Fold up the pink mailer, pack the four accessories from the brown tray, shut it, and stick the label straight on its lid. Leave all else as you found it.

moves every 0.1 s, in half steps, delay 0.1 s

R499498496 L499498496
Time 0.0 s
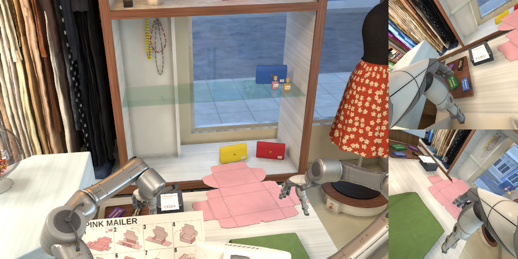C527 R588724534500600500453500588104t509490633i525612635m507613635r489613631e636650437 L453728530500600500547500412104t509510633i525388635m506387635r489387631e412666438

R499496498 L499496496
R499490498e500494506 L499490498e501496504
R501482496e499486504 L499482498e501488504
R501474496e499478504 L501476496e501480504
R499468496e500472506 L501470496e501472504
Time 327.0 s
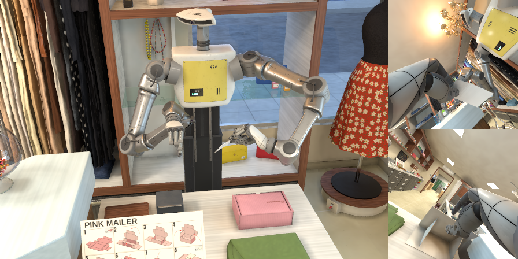C527 R483691579505577436507436424018t515527634i517574635m507547580r489544571e421726662 L536685593415544529537589473000t518456633i518445635m507452568r489454560e630650634

Lt508485495
Lt508486495
Lt508486494
Lt508486494
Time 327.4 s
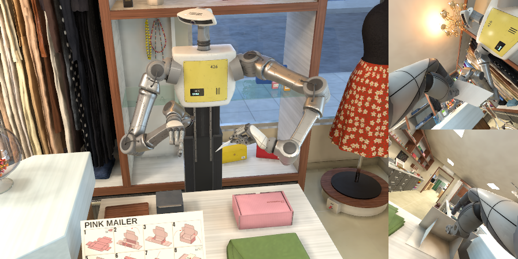C527 R483691580505577436507436424018t515527634i517574635m507547580r489544571e421726662 L536685593415543529537589473000t518456633i518445635m507452568r489454560e630650634

L509508501501488502500t508486494
L518520498504474505500t508486495
L523528498505466507500t508486495
L523528498503464508500t508486495
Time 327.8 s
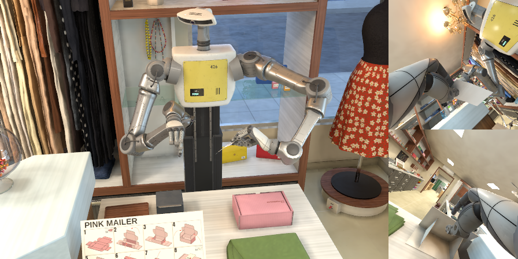C527 R483691580505577436507436424018t515527634i517574635m507547580r489544571e421726662 L539688592411541519537591480000t518456633i518445635m507452568r489454560e634652637

L520528497503464508500t508486495
L518528498505464507500t507486495
L518528498505464507500t507486495
L518528498502464506500t507486495e528526543
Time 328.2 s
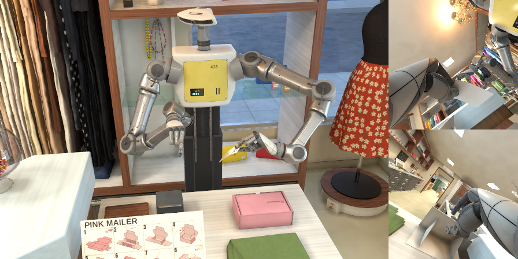C527 R483691580505577436507436424018t515527634i517574635m507547580r489544571e421726662 L543694590407536495536593493000t518456633i518445635m507452568r489454560e642659648

L518526498502464506500t507486495
L516526498504464505500t507486495
L516526498502464506500t507486495
L516526498502462506500t507486495
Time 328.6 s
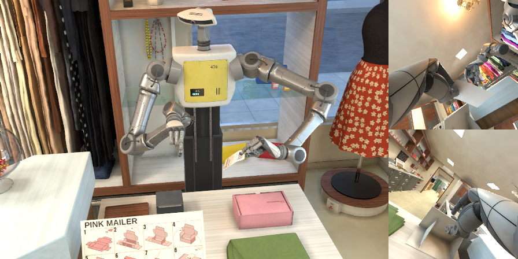C527 R483691580505577436507436424018t515527634i517574635m507547580r489544571e421727662 L548701587410533471533594505000t518456633i518445635m507452568r489454560e649665658

L515526499501462504500t507486495
R499500503 L515526501501464504500t507486494
R516510498504490505500 L513526502501464504500t507486494e504542541
R540524494508476510500 L511524500499464504500t507486495
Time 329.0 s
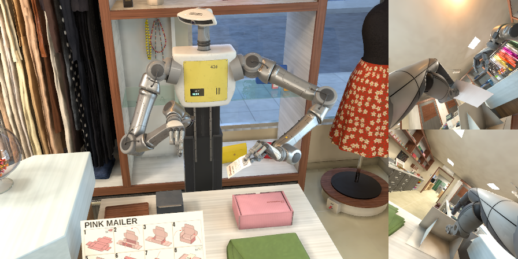C527 R484691580505577436508436424018t515527634i517574635m507547580r489544571e421727662 L552707586420530448526595514000t518456633i518445635m507452568r489454560e652675669

R550532492510470511500 L511524500499464503500t507486495
R552534492512470510500 L511524500501462502500t507486495
R555532493512468510500 L511522502501462502500t507486495
R555532493510468511500 L511522502500464500500t507486495
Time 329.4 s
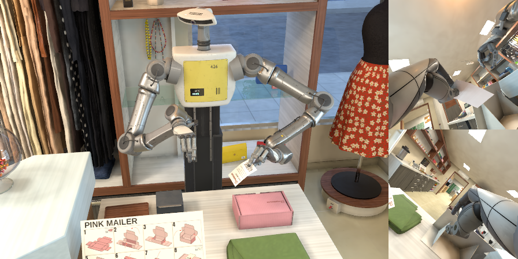C527 R496699578511582445530444423018t515527634i517574635m507547580r489544571e419723658 L555713585437529428519596521000t518456633i518445635m507452568r489454560e652685678

R553532494510468511500 L510522503500464500500t507486495e484542521
R552534492512468510500 L510522503498462501500t507486495e480542516
R554532491512468510500 L507522502499464498500t507486495
R555530493512468510500 L507522502501464497500t507486495
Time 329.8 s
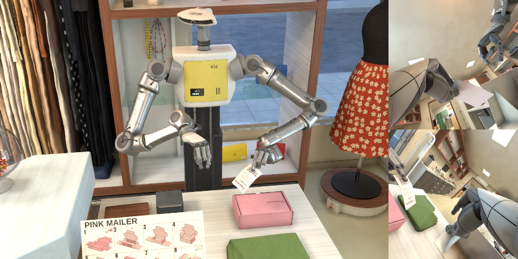C527 R508707576515588455553454428018t515527634i517574635m507547580r489544571e418718650 L559718584459528413512596526000t518456633i518445635m507452568r489454560e649694684

R555530493512468510500 L506522504501464497500t507486495
R554532491512468510500e507460449 L506520506501464497500t507486495
R554532491510468511500e511458447 L506520506503464497500t507486495
R554532491510468511500 L506518504503462497500t507486495
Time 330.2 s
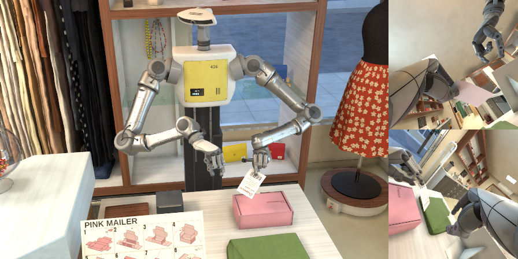C527 R521714574516593467572466440018t515527634i517574635m507547580r489544571e420711640 L562723584484530406507595530000t518456633i518445635m507452568r489454560e643704687

R557532492512468510500 L506518506502464495500t507486495
R557532492512468510500 L505518507504464494500t507486495
R557530492512468510500 L505518507506464494500t507486495
R557530492512470510500 L505518507506464494500t507486495
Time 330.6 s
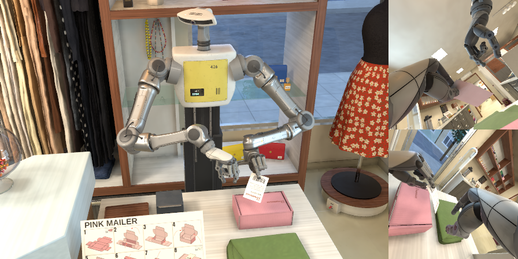C527 R533722573514597479587478456018t515527634i517574635m507547580r489544571e425702629 L565728585511533406501594534000t518456633i518445635m507452568r489454560e634714690

R557532492512470510500 L505518509506464494500t506486495e448538498
R557532492510468511500 L505516509506464494500t506486495
R558532490510468511500 L503516508506466494500t506486495
R559532492512470510500 L503516508506466494500t506486495
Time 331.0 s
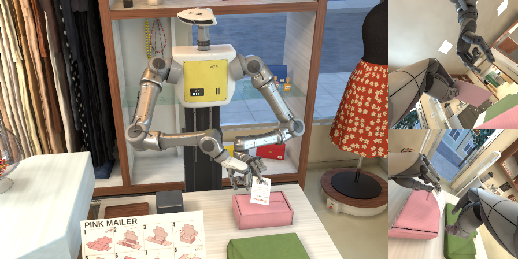C527 R546730571508599490597490477018t515527634i517574635m507547580r489544571e437693619 L567732587537537415496592538000t518456633i518445635m507452568r489454560e623723690

R559532492512470510500 L505516507506464494500t506486495
R557530492510470511500 L505516507508464493500t506486495
R535518498505480507500 L502510506504476494500t506486495
R513502502501492502500 L499502504501492497500t506486495
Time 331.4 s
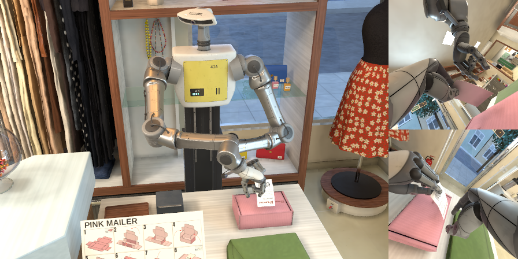C527 R558738569501600500600499499018t515527634i517574635m507547580r489544571e456684612 L570736588559539429490590542000t518456633i518445635m507452568r489454560e610730690

Lt506486495
Lt506486495
Lt506486495
Lt506486495
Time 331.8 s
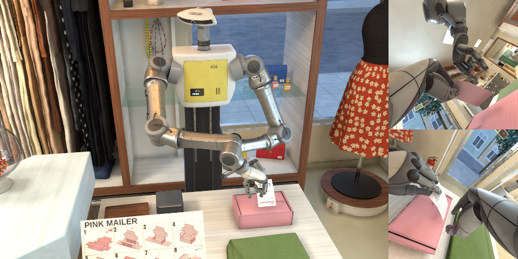C527 R559738569501600500600499500018t515527634i517574635m507547580r489544571e459683612 L570737589560538430491590542000t518456633i518445635m507452568r489454560e608731690

Lt506486495
L500498500t506486495
R497498503 Lt506486495
Lt506486495
Lt506486495
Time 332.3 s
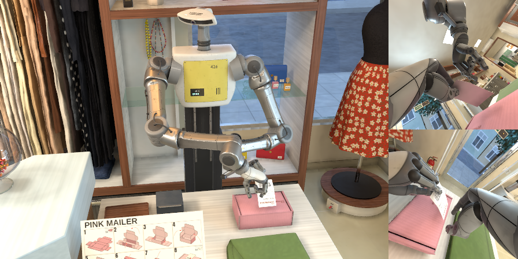C527 R559738569501600500600499500018t515527634i517574635m507547580r489544571e459683612 L570737589560538430491590542000t518456633i518445635m507452568r489454560e608731690

Lt506486495
L498504505t506486495
L495518510t506486495
L493530515500498500500t506486495e490504502
L493534517t506486495
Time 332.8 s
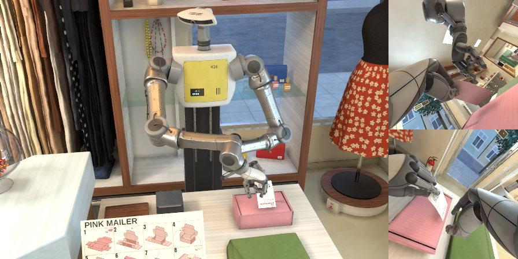C527 R559738569501600500600499500018t515527634i517574635m507547580r489544571e459683612 L569740590560539430490590542000t518456633i518445635m507452568r489454560e607731691

L495532517t506486495
L497532516t506486495
L498530513t506486495
L498530511t506486495
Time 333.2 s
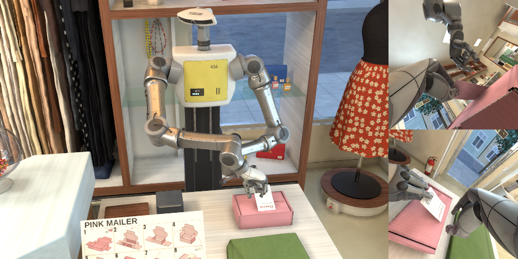C527 R559738569501600500600499500018t515527634i517574635m507547580r489544571e459683612 L569747593561538431490590541000t518456633i518445635m507452568r489454560e606732693

L497528510t505486495
L497526510t505486495
L496522508t505486495
L498512505t505486495
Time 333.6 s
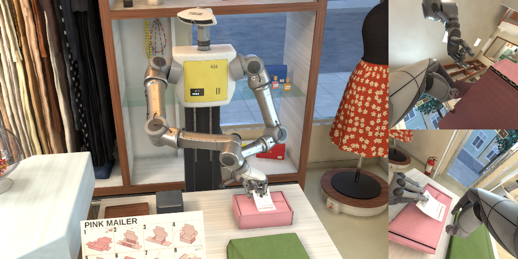C527 R559738569501600500600499500018t515527634i517574635m507547580r489544571e459683612 L569754595561538431490590541000t517456633i518445635m507452568r489454560e604733695

Lt505486495
Lt505486495
Lt505486495
L499498503500504500500t505486495
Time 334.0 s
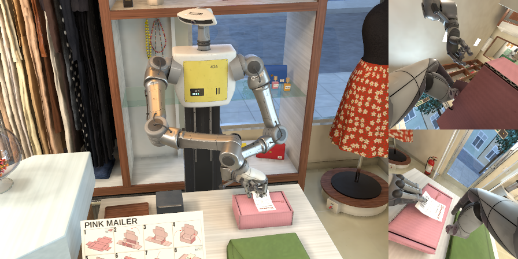C527 R559738569501600500600499500018t515527634i517574635m507547580r489544571e459683612 L568755595561538431490590541000t518456633i518445635m507452568r489454560e603734695

L498498505500512500500t505486495
L496498506500514500500t505486495e526490497
L495498504500508500500t505486495
Lt505486495
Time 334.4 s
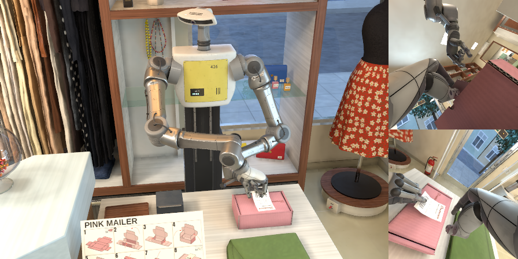C527 R559738569501600500600499500018t515527634i517574635m507547580r489544571e459683612 L568755595556539426493590542000t517456633i518445635m507452568r489454560e607732696

Lt505486495
Lt505486495
Lt505486495
Lt505486495
R497500503 Lt505486495
R490516508 Lt505486495
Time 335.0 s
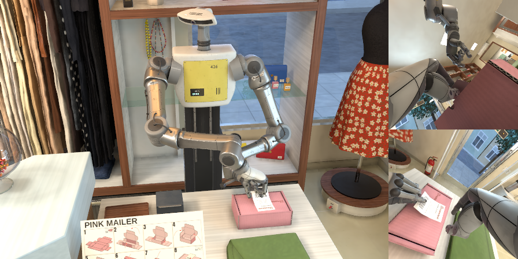C527 R559738569501600500600499500018t515527634i517574635m507547580r489544571e459683612 L568755595555539426493590542000t517456633i518445635m507452568r489454560e607732695

R482534515 Lt505486495
R478544521 Lt505486495
R477548523 Lt505486495
R476548521500498500500 Lt505486495
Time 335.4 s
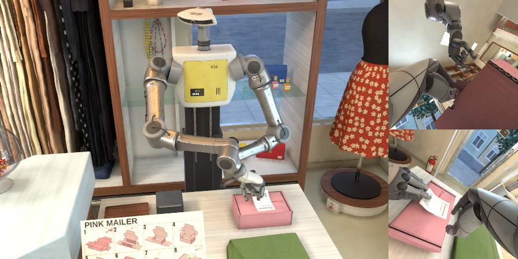C527 R556744572501600500600499500018t515527634i517574635m507547580r489544571e456687614 L568755595555539426493590542000t517456633i518445635m507452568r489454560e607732695

R480544520 Lt505486495
R486534514 Lt505486495
R492522507 Lt505486495
R497516503 Lt505486495
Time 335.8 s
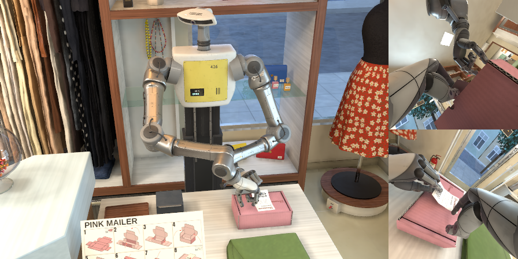C527 R552754575501600500600499501018t515527634i517574635m507547580r489544571e452693617 L568755595556539426493590542000t517456633i518445635m507452568r489454560e607732695

R499514503 Lt504486495
R499508503 Lt504486495
Lt504486495
Lt504486495
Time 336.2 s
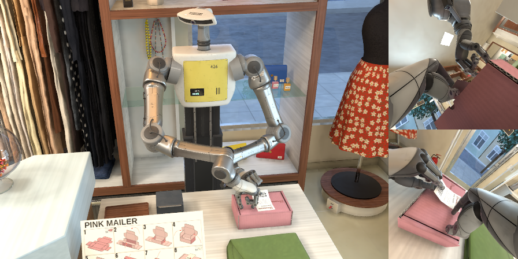C527 R552757575500600500600500501018t515527634i517574635m507547580r489544571e453694618 L568755595556539426493590542000t517456633i518445635m507452568r489454560e607732695

Lt504486494
Lt504486494
Ri499500501 Lt504486495
Lt504486495
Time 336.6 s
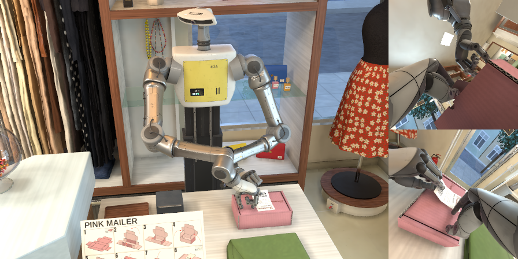C527 R552757575500600500600500501018t515527634i517574635m507547580r489544571e453694618 L568755595556539426493590542000t517456633i518445635m507452568r489454560e607732695

L498494501
Ri499501500 L499490498
Ri499502500 L499488496
L499488496
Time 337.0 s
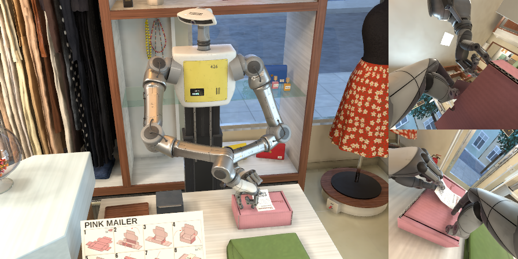C527 R552757575501600500600499501018t515526634i516573636m507547580r489544571e453694618 L568754595556539426493590542000t517456633i518445635m507452568r489454560e607732695

L499488496
L499488496
Ri500502500 L498488494
Rt500501500i500503500 L498488494
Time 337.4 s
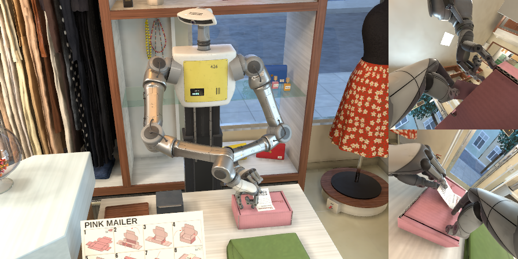C527 R552757575501600500600499501018t515526634i516574635m507547580r489544571e453694618 L568752594555539426493590542000t517456633i518445635m507452568r489454560e608732695

L498488494
L501490496
L502490495
L502490493
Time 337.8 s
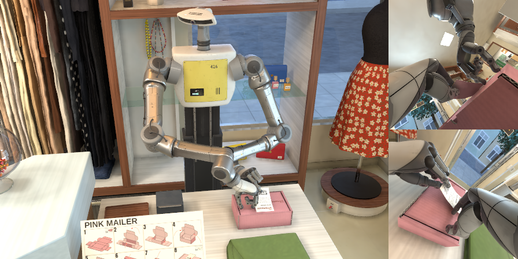C527 R552757575500600500600500501017t515527634i516575635m507547580r489544571e453694618 L568749592555539426493590542000t517456633i518445635m507452568r489454560e608731693

L500490494
Ri499502501 L500490494
L500490494
L501490496
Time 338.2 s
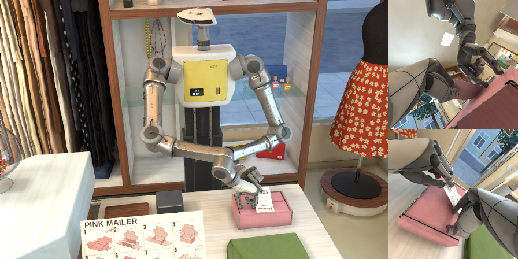C527 R552757575500600500600500501017t515527634i516575635m507547580r489544571e453694618 L568747591555539426493590542000t517456633i518445635m507452568r489454560e608731692

L501490496
L499488496
L499488498
Rt500499500 L499488498
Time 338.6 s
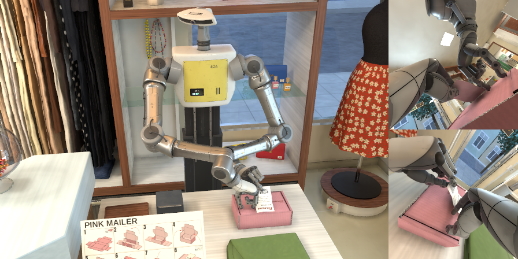C527 R552757575501600500600499501017t515527634i516574636m507547580r489544571e453694618 L568745590555539426493590542000t517456633i518445635m507452568r489454560e609731692

L499490498
L499492498
L500496500
hold
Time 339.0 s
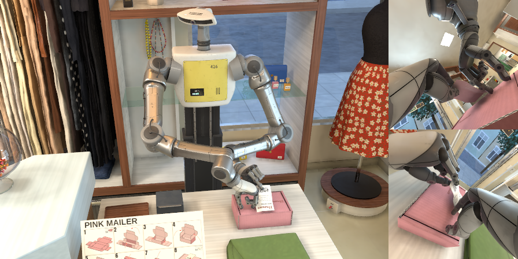C527 R552757575501600500600499501018t515527634i516574636m507547580r489544571e453694618 L568744589555539426493590542000t517456633i518445635m507452568r489454560e609730691

hold
Ri499503500 L499488503e505494492
L499476503
L499472503
